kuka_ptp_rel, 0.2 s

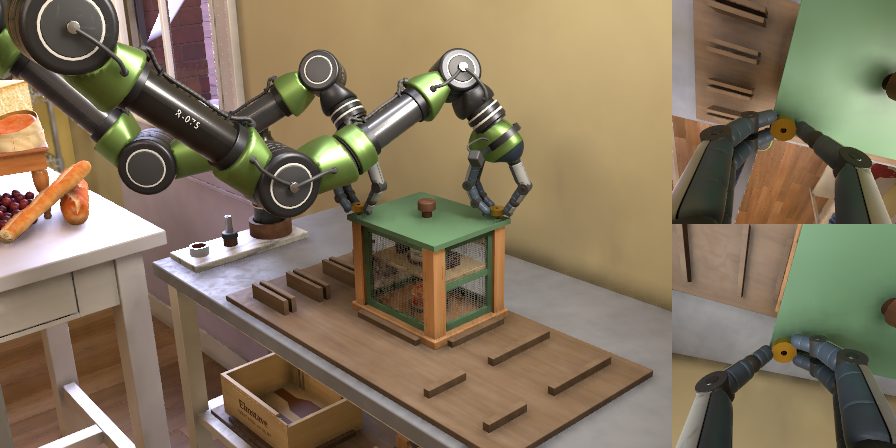R joints 6 42 74 -30 -88 -125, 733 -338 222, 9 5 -99, -41 91 1, 19, tips 0 -20 145, 12 16 146, -12 16 146. L joints -33 36 84 26 -89 142, 576 -155 219, 0 1 -100, 22 -98 -1, 19, tips 0 20 145, 12 -16 146, -12 -17 146. Torso joints 709. Base. Camera -236 -1290 688, 52 78 -34, 82 -57 -6

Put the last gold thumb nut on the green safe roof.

R: PTP_REL {A1 -1.05, A2 5.08, A3 -9.60, A4 -5.46, A5 -11.26, A6 21.10}
R: GRIP(4.2)
R: SET_thumb({thumb_x 0.0, thumb_y -1.5, thumb_z 1.3})
L: PTP_REL {A1 0.79, A2 3.41, A3 -6.14, A4 7.04, A5 -8.50, A6 -16.59}
L: GRIP(4.4)
